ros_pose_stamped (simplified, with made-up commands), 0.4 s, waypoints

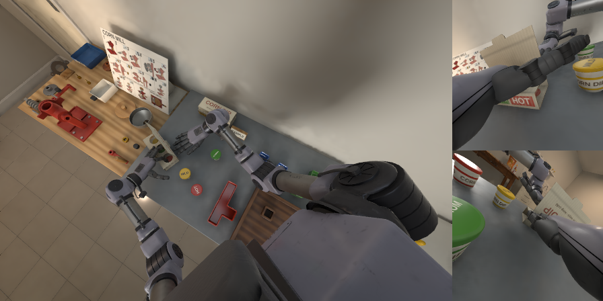R 509 -82 837, 9 30 -95, 21 93 31, 31, tips 55 104 74, 30 143 97, 5 156 99, -20 145 97, -44 122 86. L 527 89 844, -8 -52 -85, -54 74 -40, 55, tips 122 -26 45, 22 -62 122, 5 -131 112, -19 -134 108, -44 -121 87. Base. Camera 200 -34 1585, 24 -20 -95, -65 -76 0
right_pose: {position: {x: 0.5091, y: -0.0823, z: 0.8373}, orientation: {x: 0.113, y: 0.981, z: 0.155, w: 0.026}}
right_gripper: {position: 0.0310}
right_thumb: {thumb_x: 0.0551, thumb_y: 0.1037, thumb_z: 0.0740}
right_index: {index_x: 0.0303, index_y: 0.1433, index_z: 0.0969}
right_middle: {middle_x: 0.0050, middle_y: 0.1561, middle_z: 0.0990}
right_ring: {ring_x: -0.0201, ring_y: 0.1447, ring_z: 0.0974}
right_little: {little_x: -0.0442, little_y: 0.1215, little_z: 0.0855}
left_pose: {position: {x: 0.5274, y: 0.0895, z: 0.8444}, orientation: {x: 0.261, y: -0.925, z: 0.250, w: 0.112}}
left_gripper: {position: 0.0553}
left_thumb: {thumb_x: 0.1216, thumb_y: -0.0264, thumb_z: 0.0448}
left_index: {index_x: 0.0219, index_y: -0.0621, index_z: 0.1220}
left_middle: {middle_x: 0.0050, middle_y: -0.1312, middle_z: 0.1117}
left_ring: {ring_x: -0.0189, ring_y: -0.1337, ring_z: 0.1082}
left_little: {little_x: -0.0441, little_y: -0.1212, little_z: 0.0869}
base: {forward: 0.0000, left: 0.0000, turn_left: 0.000}

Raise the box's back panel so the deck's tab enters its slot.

right_pose: {position: {x: 0.5084, y: -0.0728, z: 0.8384}, orientation: {x: 0.113, y: 0.981, z: 0.155, w: 0.025}}
right_gripper: {position: 0.0313}
right_thumb: {thumb_x: 0.0552, thumb_y: 0.1036, thumb_z: 0.0740}
right_index: {index_x: 0.0304, index_y: 0.1428, index_z: 0.0964}
right_middle: {middle_x: 0.0050, middle_y: 0.1582, middle_z: 0.0962}
right_ring: {ring_x: -0.0204, ring_y: 0.1442, ring_z: 0.0978}
right_little: {little_x: -0.0438, little_y: 0.1215, little_z: 0.0857}
left_pose: {position: {x: 0.5226, y: 0.0896, z: 0.8311}, orientation: {x: 0.268, y: -0.926, z: 0.240, w: 0.113}}
left_gripper: {position: 0.0537}
left_thumb: {thumb_x: 0.1217, thumb_y: -0.0265, thumb_z: 0.0454}
left_index: {index_x: 0.0215, index_y: -0.0588, index_z: 0.1231}
left_middle: {middle_x: 0.0050, middle_y: -0.1307, middle_z: 0.1130}
left_ring: {ring_x: -0.0192, ring_y: -0.1336, ring_z: 0.1082}
left_little: {little_x: -0.0441, little_y: -0.1211, little_z: 0.0863}
base: {forward: -0.0001, left: 0.0000, turn_left: 0.000}
